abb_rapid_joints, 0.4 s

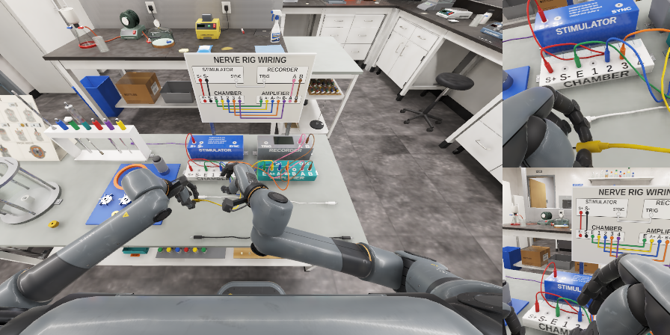R joints 17 34 -66 131 -22 -62 100, 426 80 211, 25 61 -75, 96 -6 28, 27, tips 17 25 123, 26 69 124, 6 68 125, -13 40 67. L joints -8 58 -24 136 36 -70 73, 413 200 96, -22 -41 -89, -91 -24 33, 0, tips 16 -35 107, 25 -55 109, 6 -45 63, -13 -42 57. Torso joints 716. Base. Head 0 52. Camera 125 0 664, 62 0 -79, 0 -100 0
T_ROB_R: MoveAbsJ [16.8,34.5,-66.2,131.1,-22.4,-61.7,99.9], vmax, fine, tool0;
T_ROB_R: g_MoveTo 27.1;
T_ROB_R: Set_thumb [17.1,25.1,123.3];
T_ROB_R: Set_index [25.5,68.8,124.5];
T_ROB_R: Set_middle [5.6,68.5,124.8];
T_ROB_R: Set_ring [-13.1,40.2,66.6];
T_ROB_L: MoveAbsJ [-8.3,57.8,-24.3,135.6,35.9,-69.7,72.5], vmax, fine, tool0;
T_ROB_L: g_MoveTo 0.0;
T_ROB_L: Set_thumb [15.8,-34.6,107.0];
T_ROB_L: Set_index [24.7,-55.0,108.7];
T_ROB_L: Set_middle [5.6,-45.0,63.3];
T_ROB_L: Set_ring [-13.5,-42.1,56.8];
Set_torso [716.0];
Set_base [0.0,0.0,0.0];
Set_head [0.0,51.9];

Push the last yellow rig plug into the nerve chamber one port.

T_ROB_R: MoveAbsJ [17.1,34.0,-66.1,130.0,-22.2,-61.2,100.0], vmax, fine, tool0;
T_ROB_R: g_MoveTo 27.4;
T_ROB_R: Set_thumb [17.2,24.7,123.3];
T_ROB_R: Set_index [25.4,69.0,124.5];
T_ROB_R: Set_middle [5.6,68.2,124.5];
T_ROB_R: Set_ring [-13.1,40.2,67.1];
T_ROB_L: MoveAbsJ [-3.3,54.8,-19.5,131.4,59.1,-68.8,66.0], vmax, fine, tool0;
T_ROB_L: Set_thumb [18.1,-43.7,102.8];
T_ROB_L: Set_index [23.7,-46.2,104.1];
T_ROB_L: Set_ring [-13.3,-41.3,57.5];
Set_base [-0.1,0.0,0.0];
